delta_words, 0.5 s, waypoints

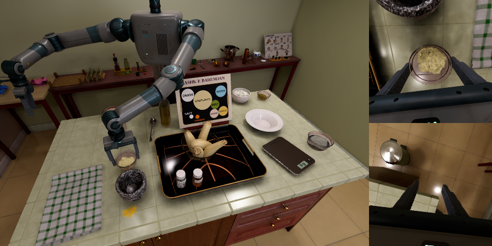R -916 624 865, -14 99 -5, -37 0 93, 64. L -306 733 580, 0 100 1, -93 0 -36, 109. Base. Camera 777, -1 65 76, 100 1 0

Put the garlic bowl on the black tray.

R right 0 L right 10 up 28 near 3 tipaway 0 close 10 B500500500
